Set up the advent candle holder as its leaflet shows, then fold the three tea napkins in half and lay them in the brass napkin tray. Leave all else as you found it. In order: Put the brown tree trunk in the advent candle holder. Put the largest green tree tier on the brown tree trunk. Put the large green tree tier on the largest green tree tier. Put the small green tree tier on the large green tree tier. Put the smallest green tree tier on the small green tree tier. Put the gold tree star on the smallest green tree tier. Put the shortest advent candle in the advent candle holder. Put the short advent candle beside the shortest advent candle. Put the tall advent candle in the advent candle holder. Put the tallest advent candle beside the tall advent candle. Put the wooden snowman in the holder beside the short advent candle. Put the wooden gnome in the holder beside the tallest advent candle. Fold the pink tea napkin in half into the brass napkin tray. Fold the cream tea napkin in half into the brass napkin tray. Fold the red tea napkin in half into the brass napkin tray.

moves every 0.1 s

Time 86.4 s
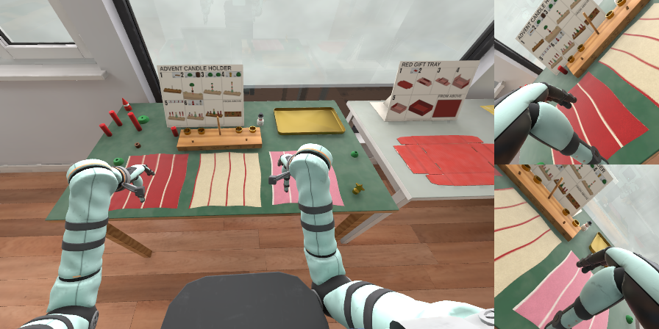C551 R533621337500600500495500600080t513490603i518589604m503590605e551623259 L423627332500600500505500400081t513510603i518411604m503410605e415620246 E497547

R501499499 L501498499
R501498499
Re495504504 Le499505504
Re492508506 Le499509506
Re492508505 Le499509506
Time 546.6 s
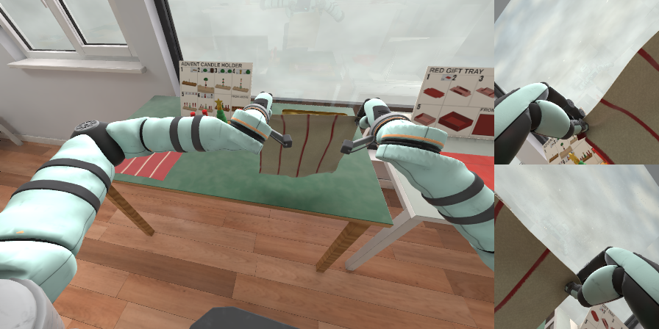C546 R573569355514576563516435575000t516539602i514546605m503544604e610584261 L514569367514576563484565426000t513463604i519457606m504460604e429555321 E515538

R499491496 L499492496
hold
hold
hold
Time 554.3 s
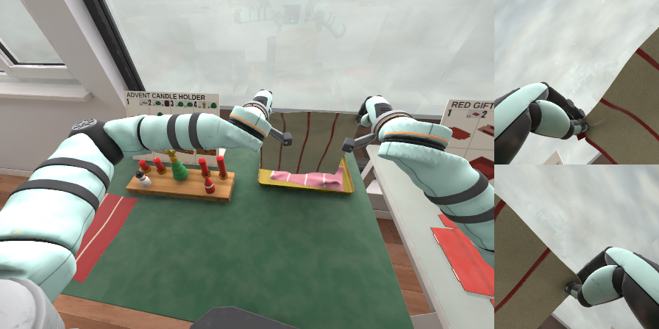C546 R573568354514576563516436575000t516540602i514546605m503544604e610584262 L514568367514577563484564425000t513463604i519457606m504460604e429555321 E515538

hold
hold
hold
hold
R502499499 L502499498
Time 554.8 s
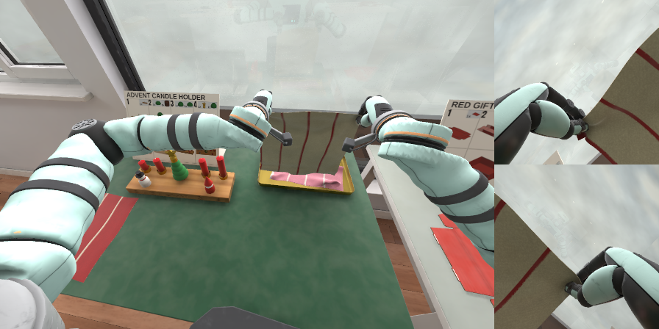C546 R573568354514576563516436575000t516540602i514546605m503544604e610584262 L514568367514577563484564425000t513463604i519457606m504460604e429555321 E515538

R504500498 L504500498
R506501497499500500500 L506501498499500500500
R508501497 L508501497
R511502497499500501500 L510502496499500501500
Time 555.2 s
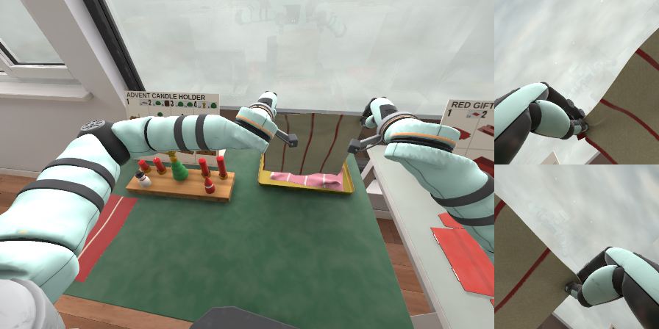C546 R576569353514577562516436575000t516540602i514546605m503544604e612583260 L517569366514577562484563424000t513463604i519457606m504460604e432556321 E515538

R512503497498500501500 L512503496499499501500
R512505497t500517491 L512504496499499500500
R511506497499500500500 L510506496498500500500
R507508498 L506509499
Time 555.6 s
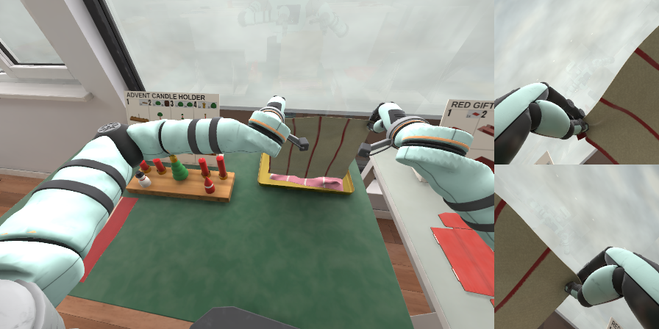C546 R582572353513579560517438577000t516540602i514546605m503544604e615584256 L522572365513579560484561423000t513463604i519457606m504460604e437558322 E515538

R502510501i503483492 L502511501
R500511504 L500511504e502502500
R501510507 L500510507
R502508509m500494497 L501508509
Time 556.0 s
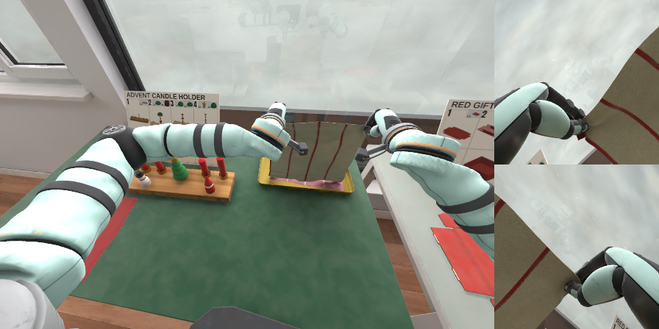C546 R583577355513579560516438577000t517540602i515547605m503544604e615586255 L523577367513579560484561423000t513463604i519457606m504460604e438559322 E515538

R501506510 L502507510
R501506510 L502506510
R502507510t499517491 L501506510
R501507510m501495497 L501507510
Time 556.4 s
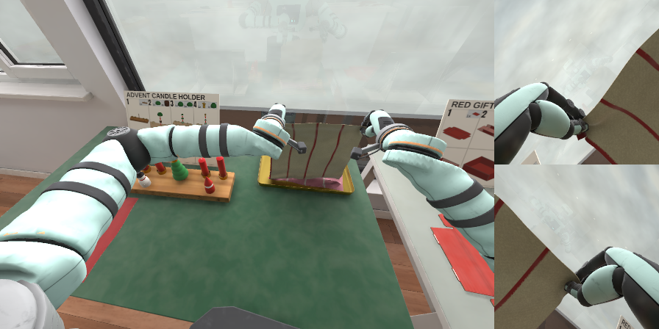C546 R584581360513579560516438577000t517540602i516547605m503542603e613586256 L524581373513579560484561423000t513463604i519457606m504460604e439560322 E515538

R501507510i501482492 L502507510501500500500
R501507510 L502508509
R502507509501500500500 L501508509
R502507509 L501507509501500499500e504500500
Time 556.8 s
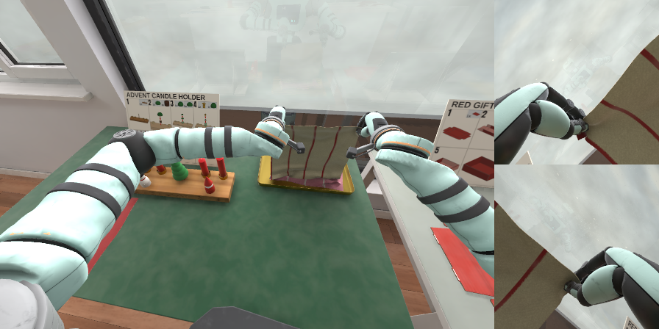C546 R585586365513578561517438577000t517540602i516547605m503542603e611587258 L525586378513578561484562423000t513463604i519457606m504460604e441562321 E515538

R501508509 L501508509
R501508509501499500500 L501508509501500500500
R501508509e497499504 L501508509
R501508508501500500500e496499505 L501508509501500500500
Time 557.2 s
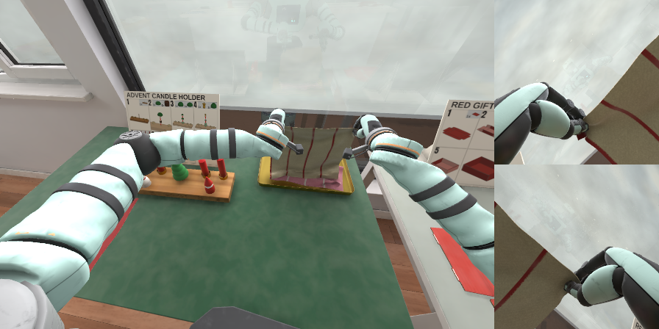C546 R586590370513578562516437576000t518540602i516547605m503542603e609587260 L526590382513578562484563424000t513463604i519457606m504460604e443563321 E515538

R501508508 L501508508
R502508509501500499500 L501508508501500499500
R502508509 L501508509
R501508508501500500500 L502509508501500500500
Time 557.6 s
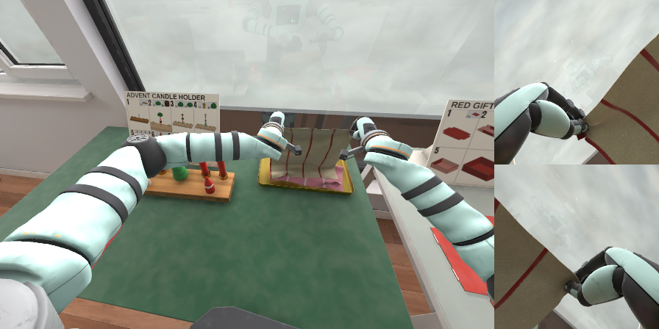C546 R587595374513577562516436576000t517540602i516547605m503542603e607588262 L527595387513577563484564425000t513463604i519458606m504460604e445565321 E515538

R501509508502500500500 L502509508
R501509508 L501508509501500500500
R501508508 L501508508
R501508509501500500500 L501508508501500499500
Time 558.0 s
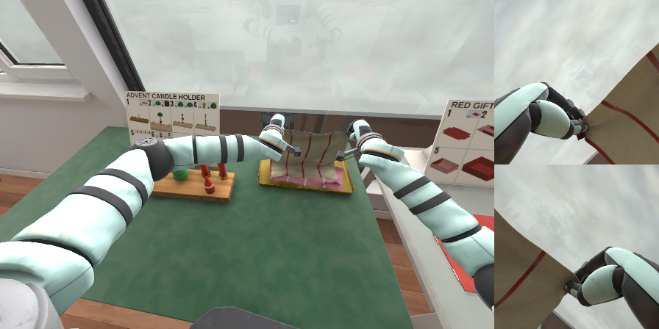C546 R587599379513576564516435575000t517540602i516547605m503542603e604589263 L528599391513576564484565426000t513463604i519458606m504460604e448567321 E515538

R501508509 L501508509
R501508508501500500500 L501509508501500500500e510501499
R502508508 L501508508
R501508508501500499500 L501508508501500500500
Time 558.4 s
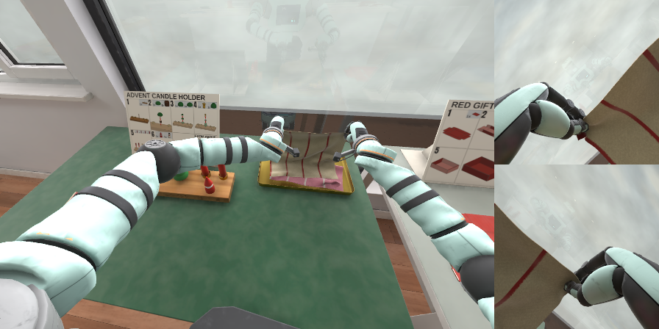C546 R588604383513575564515434574000t517540602i516547605m503542603e601590266 L529604396513575565485566426000t513463604i519458606m504460604e452568320 E515538

R501508508 L502508508
R501508509501500500500 L501508509501500499500
R502508509502500500500 L501508508
R501508508 L501508508501500500500
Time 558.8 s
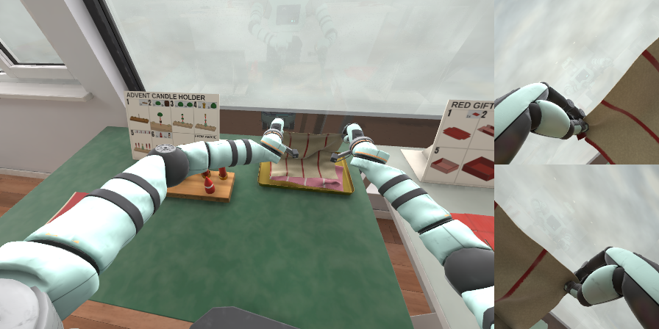C546 R589609388513574566515433573000t518540602i516547605m503542603e597590269 L530609400514574565485567427000t513463604i519458606m504460604e457570319 E515538

R501508508 L501508508502500500500
R501506507501501500500 L501507507
R501504505 L500505505
R500503503 L500503503
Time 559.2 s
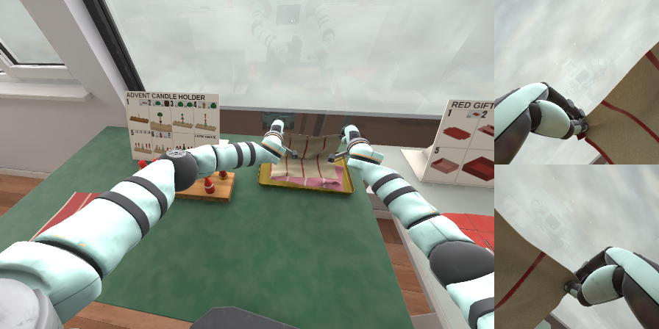C546 R590612391514574566516432572000t518540602i516547605m503542603e592590272 L531612403514573567485568428000t513463604i519458606m504460604e461572317 E515538

R500502502501500499500 L500501502
L500500500
hold
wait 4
R500497498
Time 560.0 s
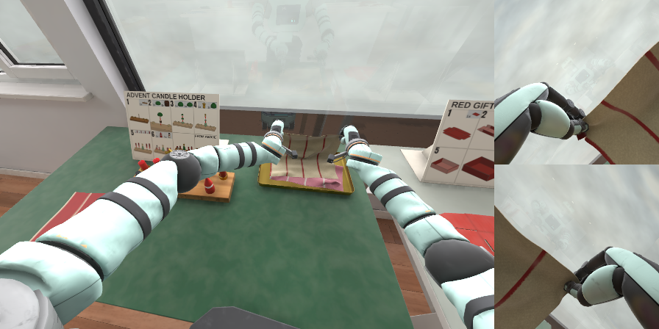C546 R590613392514573567515432571000t518540602i516547605m503542603e590590272 L531613404514573567485568428000t513463604i519458606m504460604e463573317 E515538

hold
hold
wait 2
R500498500500499500500 L499499499
R500499502 L500501500500498500500
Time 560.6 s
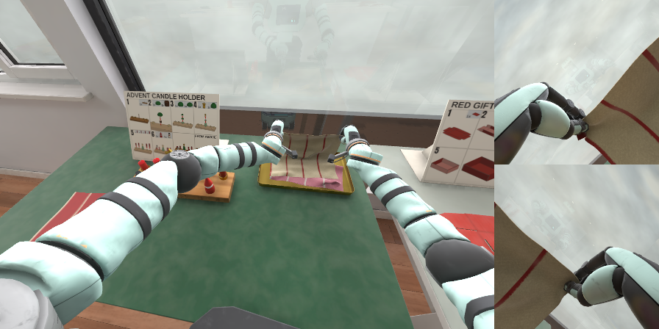C546 R590613392514573567515432572000t518540602i516547605m503542603e590590273 L531613404514573567485568428000t513463604i519458606m504460604e463573317 E515538

R501500504500498500500 L501504501500496500500
R502501505500497500500 L501505500500496500500
R502502507500497500500 L499504496500496500500
R501503507500497500500 L498502492500496500500
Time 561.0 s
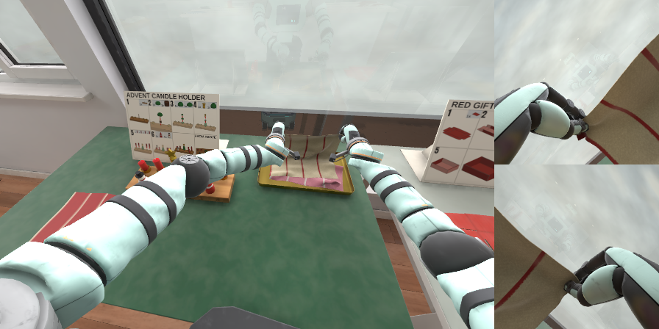C546 R591614395511573567512432572000t517540602i516547605m503542603e587587276 L531616405510573567489568427000t513463604i519458606m504460604e468575315 E515538

R500503501499497500500 L498500489499498500500
R499501494499497500500 L498499487498499500500
R499497489499498500500 L497498486
R498498486498499500500 L498498486499500500500e492499503
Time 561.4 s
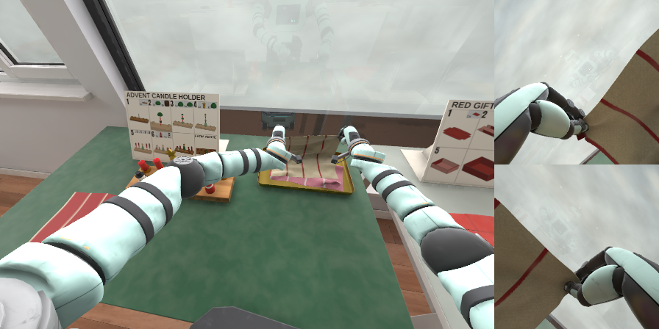C546 R591616395509574567509433574000t517540602i516547605m503542603e590586275 L531616400508575566491566426000t513463604i519458606m504460604e464576315 E515538

R498499485 L497500487498500500500
R498500486498500501500e514500492 L497502488498500500500
R497501487 L497503489498500500500
R497503488498499500500 L498503489497500500500
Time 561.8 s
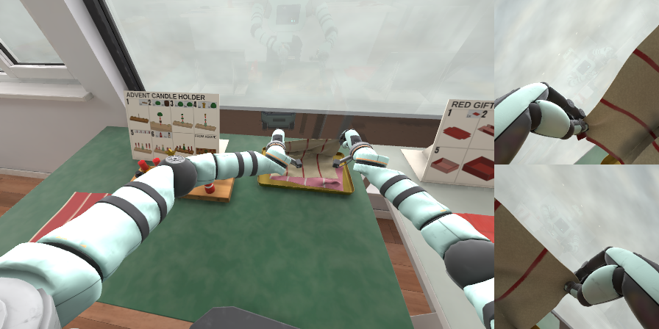C546 R590617389508576565510435575000t517540602i516547605m503542603e597587270 L530618395508577564490564424000t513462604i519457606m504460604e460576316 E515538

R497504488497499500500 L498503489
R498503487497500500500 L497504488498500501500
R498503487498500500500 L497504488498500501500
R498504488498500500500 L498504489498500500500
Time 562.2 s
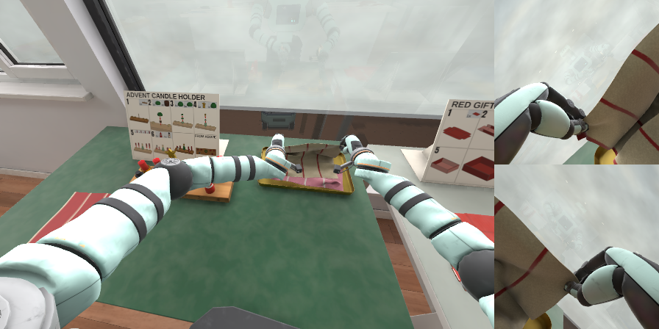C546 R590619384508578562509438578000t517540602i516547605m503542603e601589267 L529620390507579561490562422000t513462604i519457606m504460604e457578316 E515538

R498505489497500501500 L498505490497499500500
R497506489497500501500 L498506490497499500500
R498506490497500500500 L498506490497500500500
R498507491497500500500 L498506491497500500500
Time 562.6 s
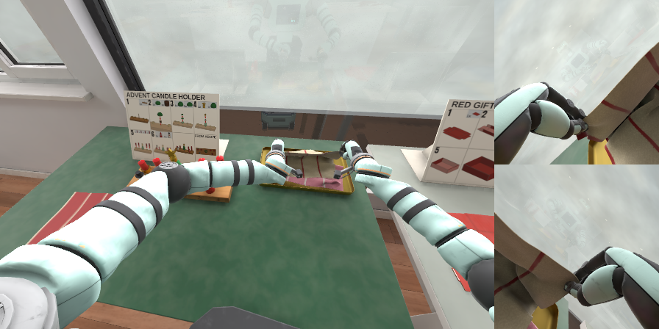C546 R589622380507581559510441580000t517540602i516547605m503542603e603590264 L529623386507581558490559420000t513462604i519457606m504460604e455580316 E515538

R498507491497499500500 L498507492497500500500
R498507491497499501500 L498507492497500501500e501501499
R498507491497500501500 L498507492498500501500e501500500
R498507491497500500500 L498507492498500500500
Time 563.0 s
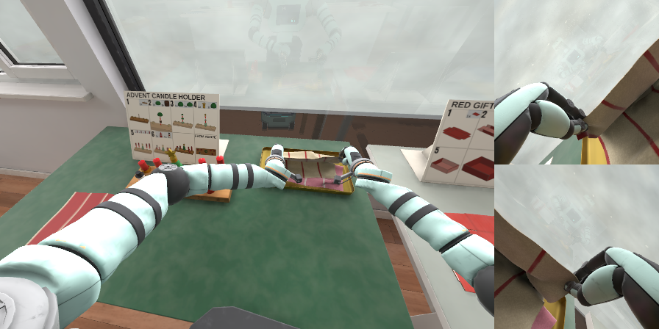C546 R588627376506584554510445583000t517540602i516547605m503542603e604591262 L528627382506584554490555417000t513462604i519457606m504460604e455581315 E515538

R498508491497500500500 L498508492497500500500
R498509492 L499508493
R499510493498500500500 L499509493498500500500
R499509494 L498509494498500500500
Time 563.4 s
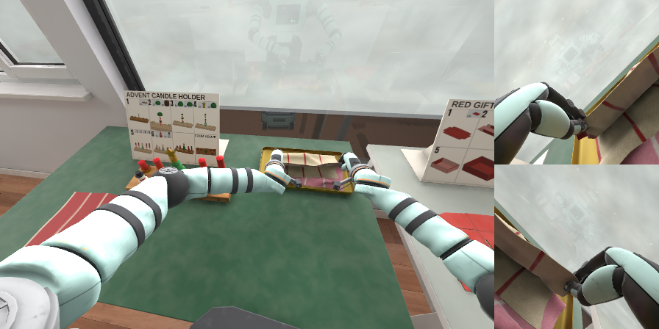C546 R588631372506586551510448585000t517540602i516547605m503542603e605592260 L528632379506586551490552415000t513462604i519457606m504460604e454584314 E515538

R499507495499500500500e498500501 L498507495
R499506496499500500500 L499506496499500500500
R499504497499500500500 L499504496
R498503497 L499503497
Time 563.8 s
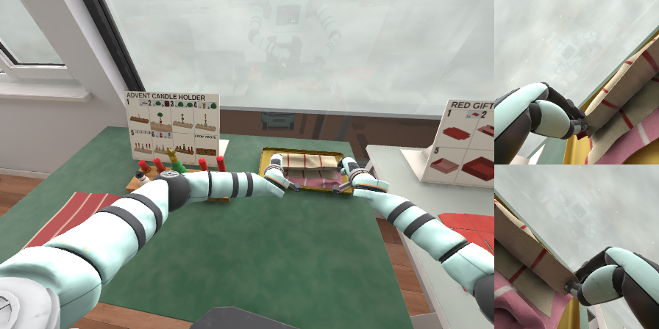C546 R588635371506586550511450586000t517540602i516547605m503542603e605593260 L527636378506586550490551414000t513462604i519457606m504460604e454585313 E515538

hold
hold
hold
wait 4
R500500500 L499500500
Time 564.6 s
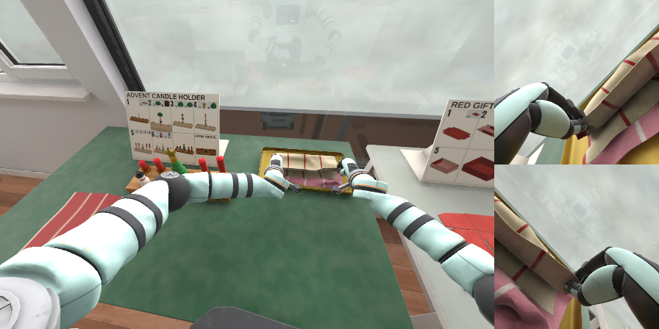C546 R588636371506586550510450586000t517540602i516547605m503542603e605593259 L527636378506586550490550414000t513462604i519457606m504460604e454586313 E515538

R500501501 L500501501
R499501501t498511495i500486494m501498499 L500501501t502483492i497514494m500503498
R499500501t496499500i501495498m501503501 L499499501t501494497i498506497m500499499
R499498500t495486503i501506500m500511502 Lt500508500i499492500m500490501
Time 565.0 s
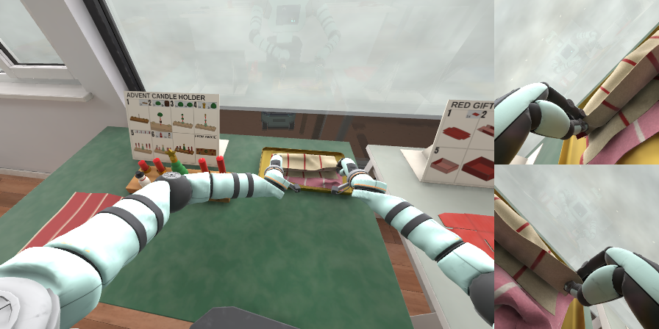C546 R588637372506586550510450586000t518539602i517548606m504544604e603594260 L528637379506586550490550414000t513462604i519457606m504459604e455586313 E515538

R499497499t495489503i502502500m500507502 Lt500504500i498498499m500496501
Rt495484502i501507499m500511501 L499497499t500510501i498494499m500491502
R500497499t498494501i500502500m500503500 Lt500507501i499497499m500494501
R499496498t500492500i500507500m500506500 L499497498t500509501i500491500m500491501
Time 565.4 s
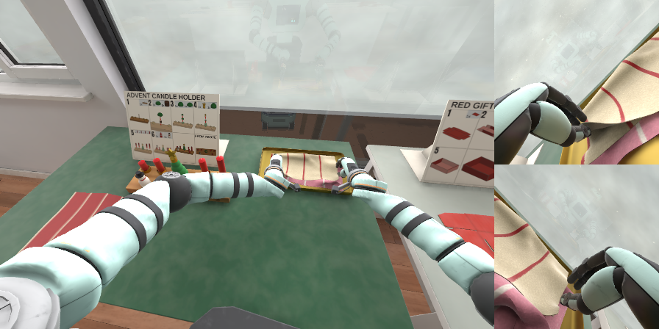C546 R588636372506586550510450586016t512525605i518553605m504554605e604593260 L527637379506586550490550414008t512471604i517451605m504450605e455586313 E515538

R499496496t500499500i500502500m500501500 L499496496t500503500i500497500m500497500
R499495493t501494500i500507500m500506500 L498495493t500506500i500494501m500494500
R498494490t500494500i500506500m500506500 L498495490t500509500i500491501m500491500
R497494488499500500500 L498494488499500500500i500492500m500492500
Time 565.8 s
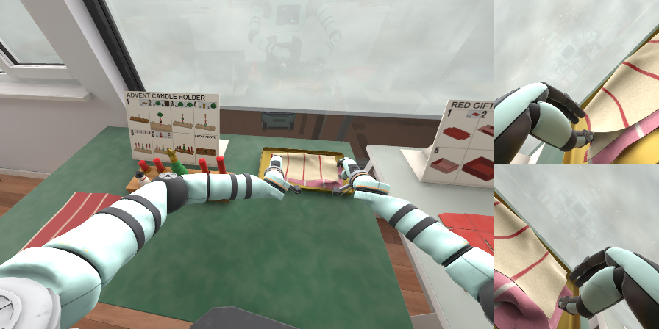C546 R587635368506587550511450586028t513519605i518560605m504560605e606594258 L527635375506587550490550414024t512479605i517442606m503442606e453586313 E515538

R497493487498500500500 L498492487498500500500
R498490487497500501500 L497490487497500501500e494496503
R498487487496500501500 L497488487495500501500e494494504
R498483488494500500500 L498484487494500501500e494493504
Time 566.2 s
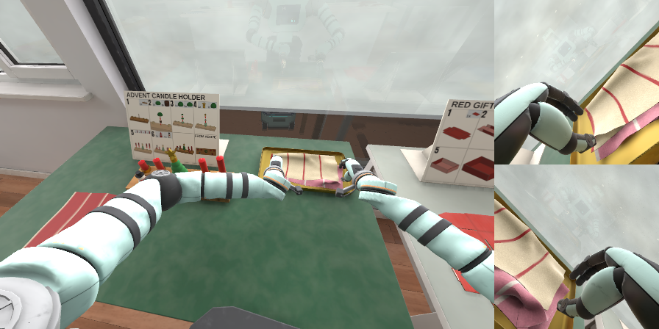C546 R587631363506589545511455588031t512517605i518561605m504561605e610591255 L526631370505589544489545411031t512483605i517439605m503439606e450585314 E515538

R498480489493500500500 L498480489494500501500
R498480490494500501500 L498480491494500500500
R498482493495499501500e508483503 L499482493495500500500
R498489496e504488504 L499489496
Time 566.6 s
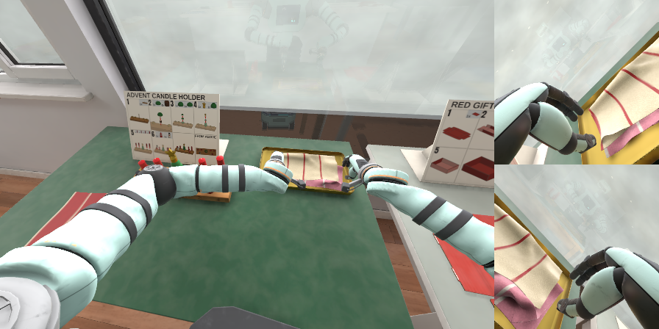C546 R586623359505593538511462592032t512517605i518561605m504561605e615584255 L526624366505593537489538408031t512483605i517439605m503439606e447582316 E515538

hold
hold
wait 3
R499499500
hold
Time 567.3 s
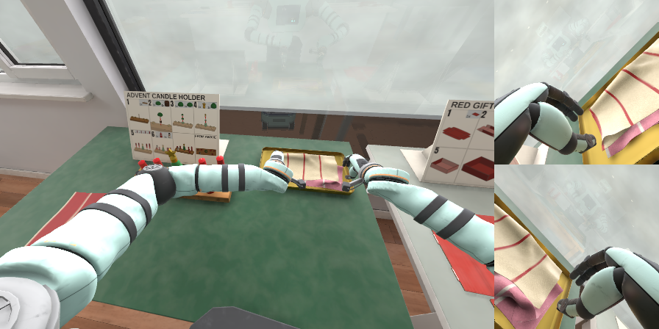C546 R586624359504593537511463592032t512517605i518561605m504561605e616583255 L526624366505593537489538408031t512483605i517439605m503439606e447582316 E515538

hold
hold
B497501500
B489504501
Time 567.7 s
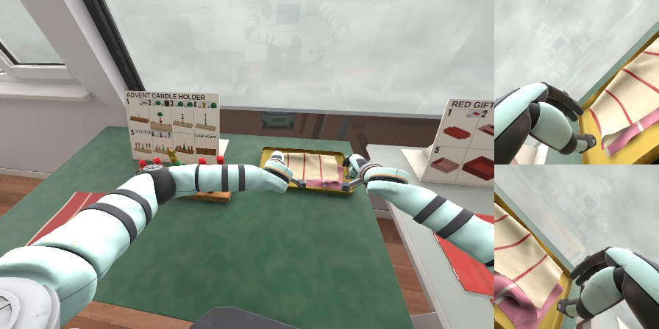C546 R586624359504593537511463592032t512517605i518561605m504561605e615583255 L526624366505593537489537408031t512483605i517439605m503439606e447582315 E515538

B477507502
B465511502
B456514503
R497495496 L497496496 B449516504
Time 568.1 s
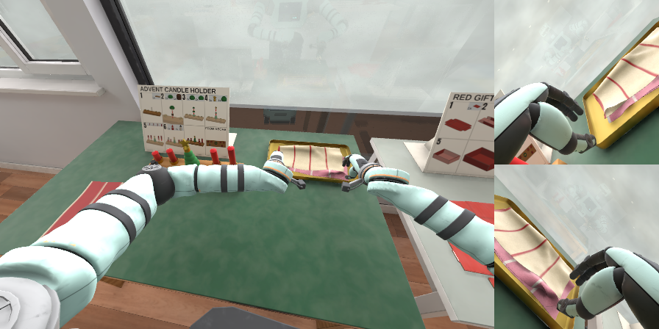C546 R585623358504593537511462592032t512517605i518561605m504561605e617583257 L525623365505593537489538408031t512483605i517439605m503439606e448582318 E515538

B444517504
B441518504
B442518504
B446517504
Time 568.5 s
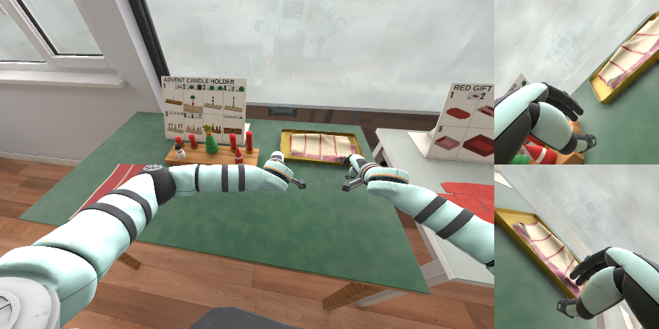C546 R586623359504593537511462592032t512517605i518561605m504561605e618583258 L526623366505593537489538408031t512483605i517439605m503439606e449582319 E515538

B451515504
B459513503
B470510502
B482506501
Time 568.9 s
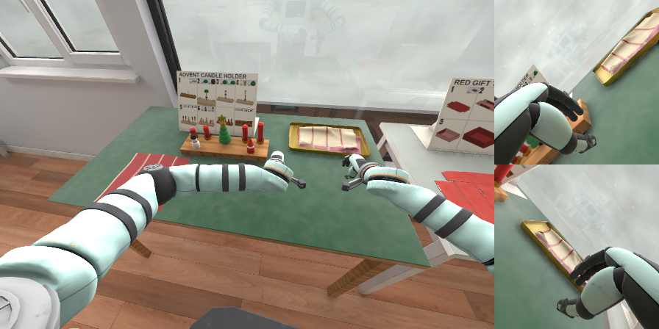C546 R586623360505593538511462592032t512517605i518561605m504561605e617584258 L526623367505593538489538408031t512483605i517439605m503439606e449582318 E515538

B493503501
B498504501
B498510501
B496518501
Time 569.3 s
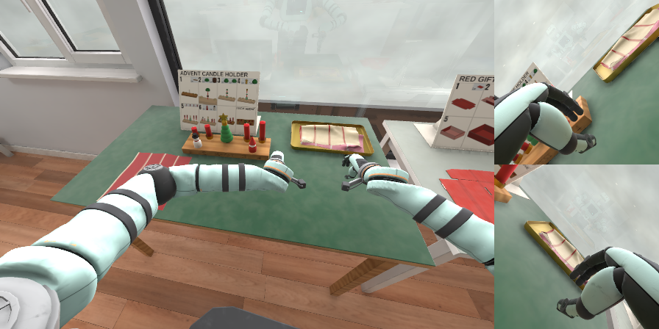C546 R585624359504593537511463592032t512517605i518561605m504561605e614583255 L525624366504593537488537408031t512483605i517439605m503439606e446582315 E515538

B494525501
B492531502
B491538503
B489544503
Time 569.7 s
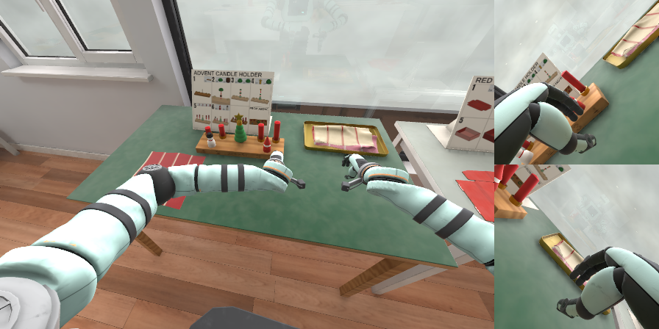C546 R585623359504593537511462592032t512517605i518561605m504561605e617583255 L525624366505593537489538408031t512483605i517439605m503439606e449582316 E515538

B488548503
B487553503
B486558504
B485561505
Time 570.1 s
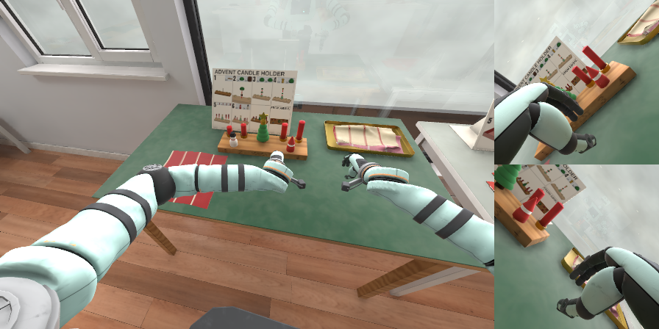C546 R585624359504593537511462592032t512517605i518561605m504561605e618583255 L525624366505593537489538408031t512483605i517439605m503439606e450582316 E515538

B484564505
B483566504
B483567504
B483567505
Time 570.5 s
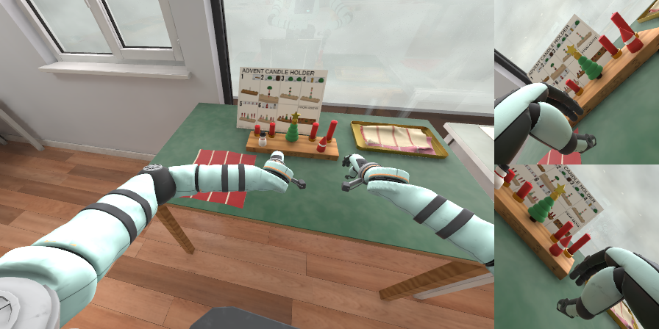C546 R586623359504593537511462592032t512517605i518561605m504561605e620583255 L526624366505593537489538408031t512483605i517439605m503439606e451582316 E515538

B483567505
B483567504
B483565504
B484562504
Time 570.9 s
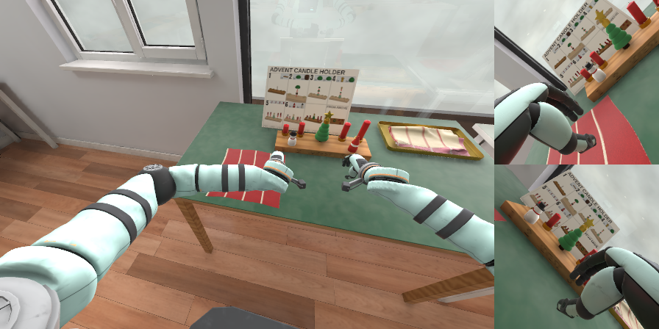C546 R586623359505593537511463592032t512517605i518561605m504561605e620583255 L526624366505593537489538408031t512483605i517439605m503439606e451582316 E515538

B485559504
B486555504
B488550504
B489545503
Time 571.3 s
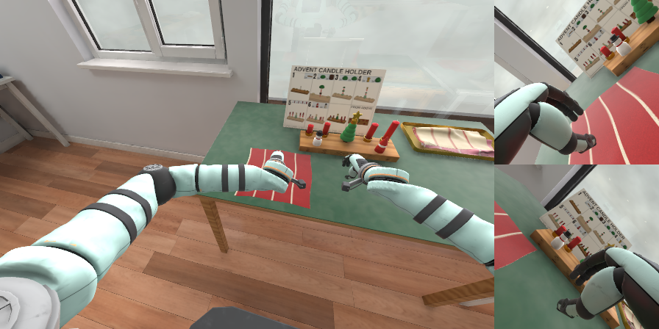C546 R586623359505593537511463592032t512517605i518561605m504561605e619583255 L526624366505593537489538408031t512483605i517439605m503439606e451582316 E515538

B490540503
B491534502
B493527502
B495520502
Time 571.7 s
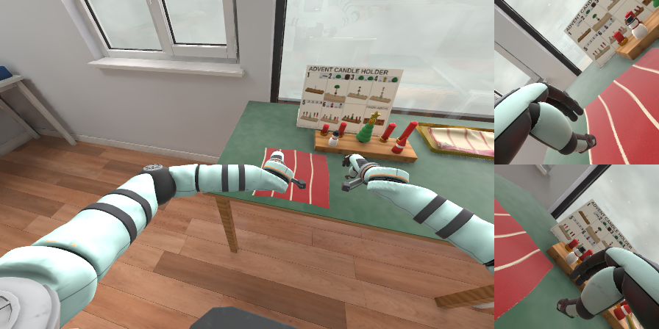C546 R586623359505593537511462592032t512517605i518561605m504561605e618583255 L526624366505593537489538408031t512483605i517439605m503439606e449582316 E515538

B497513501
B499507500
hold
hold
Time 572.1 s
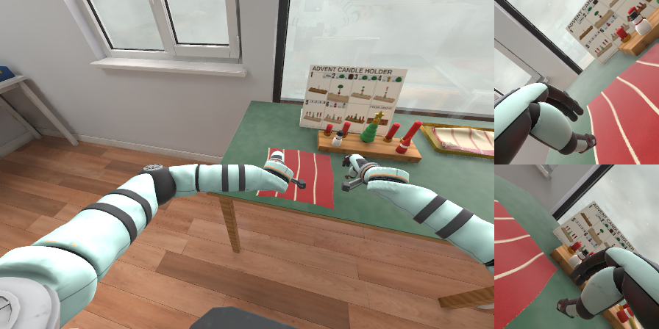C546 R586624359504593537511463592032t512517605i518561605m504561605e616583255 L526624366505593537489538408031t512483605i517439605m503439606e447582316 E515538

hold
hold
hold
hold
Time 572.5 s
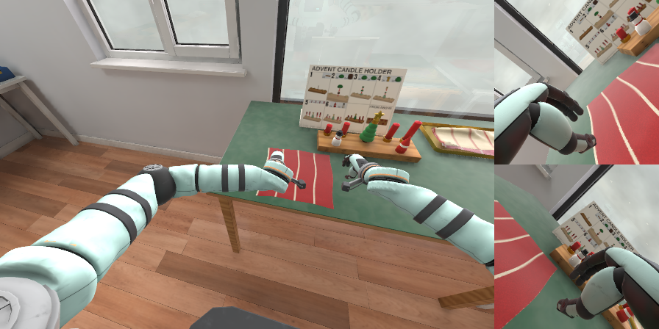C546 R586623359504593537511463592032t512517605i518561605m504561605e616583255 L526624366505593537489538408031t512483605i517439605m503439606e447582316 E515538

hold
hold
R496500498501501500500t500499500i500501500m500501500 L497500499501501500500t500501500i500499500m500499500
R492501497501502500500t500498500i500502500m500502500 L494502500501502500500t500502500i500498500m500498500
R488503496501503500500 L492505501501504500500t500503500i500497500m500497500
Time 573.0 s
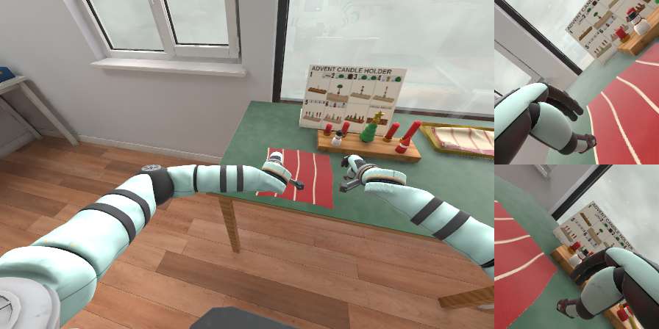C546 R584624359505592538512462592033t512517605i518562605m504562606e614585255 L524624366505592538487538409033t512483605i517438605m503438606e445582316 E515538

R485506495501505499500t500498500i500502500m500502500 L490507502502505499500
R481508494502506499500t501497500i500503500m500503500 L488509502503506499500t500504500i500496500m500496500
R479510493503506499500i500502500m500502500 L487512502502507500500t500502500i500498500m500498500
R480513493503506500500t500496500i500504500m500504500 L489514501501506500500t500503500i500497500m500497500
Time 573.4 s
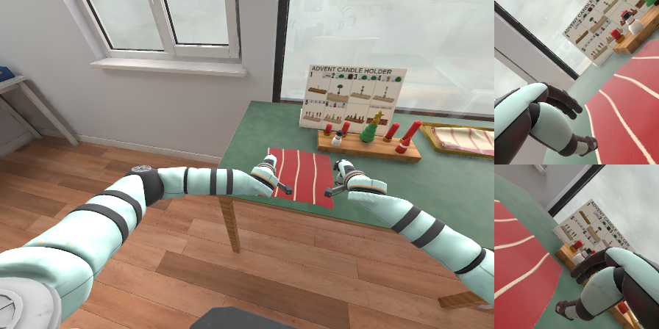C546 R578628357508592540518460590038t513514605i518565605m503565606e609593255 L521629367509591540480541411039t512486605i517435605m503435606e439582315 E515538

R483515494502505500500t500497500 L492515500501503499500
R488516495i500502500m500502500 L495514500
R493515497 L497512499e502503499
R497511498 L499509499
